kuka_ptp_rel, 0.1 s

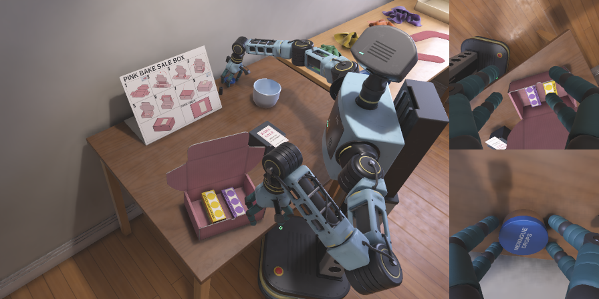R joints 65 61 -76 45 85 -65 -77, 526 -598 23, 16 -9 -98, 50 87 0, 55, tips 18 -36 131, 19 36 131, -19 36 131, -19 -35 131. L joints 100 93 -67 126 110 -116 -130, 311 368 307, 0 0 -100, 98 22 0, 55, tips 18 36 131, 19 -36 131, -19 -36 131, -19 36 131. Torso joints 665. Base. Camera 396 885 1093, 6 -68 -73, -99 -15 7

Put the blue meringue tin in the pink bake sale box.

R: GRIP(54.2)
R: SET_thumb({thumb_x 0.0, thumb_y 2.6, thumb_z 0.0})
R: SET_index({index_x 0.0, index_y -2.0, index_z 0.0})
R: SET_middle({middle_x 0.0, middle_y -2.0, middle_z -0.2})
R: SET_ring({ring_x 0.0, ring_y 3.1, ring_z 0.7})
